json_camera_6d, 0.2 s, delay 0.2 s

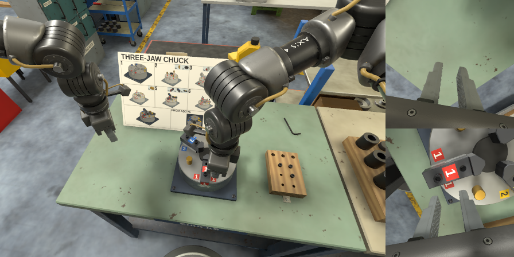R 68 115 540, 0 62 79, 24 -76 60, 28. L -252 19 591, 0 62 78, 45 70 -56, 22. Base. Camera 647, 0 -62 -78
{"right": {"position": [0.068, 0.115, 0.540], "rotation": [-0.970, -0.192, 0.146, 0.242, -0.762, 0.600], "gripper": 0.028}, "left": {"position": [-0.252, 0.019, 0.591], "rotation": [0.894, -0.350, 0.280, 0.448, 0.700, -0.556], "gripper": 0.022}, "base": [0.000, 0.000, 0.000]}

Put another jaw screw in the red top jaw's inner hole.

{"right": {"position": [0.162, 0.116, 0.558], "rotation": [-0.845, -0.420, 0.332, 0.535, -0.666, 0.520], "gripper": 0.028}, "left": {"position": [-0.251, 0.018, 0.591], "rotation": [0.894, -0.349, 0.281, 0.448, 0.701, -0.555], "gripper": 0.022}, "base": [0.000, 0.000, 0.000]}
